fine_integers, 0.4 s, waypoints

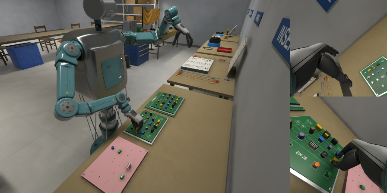R 402 -154 33, 4 0 -100, 100 -1 4, 1, tips 15 35 124, 17 57 125, 7 45 63. L 471 350 448, 0 0 -100, -100 0 0, 96, tips 15 12 123, 21 -106 124, 4 -106 125. Base. Camera 754 -714 682, -40 75 -53, 88 48 1
40219,-15385,3330,22145,21901,397,72,1520,3528,12380,1675,5695,12542,653,4506,6267,47060,34955,44832,-22205,22192,-38,9600,1520,1201,12309,2117,-10566,12424,411,-10619,12530,0,0,0

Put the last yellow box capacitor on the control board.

40081,-15498,3265,22520,21254,872,31,1694,4767,11960,1811,4574,12126,652,4506,6252,47091,34954,44856,-22215,22218,-1,9600,1520,1201,12309,2117,-10566,12424,411,-10619,12530,-15,-69,-3
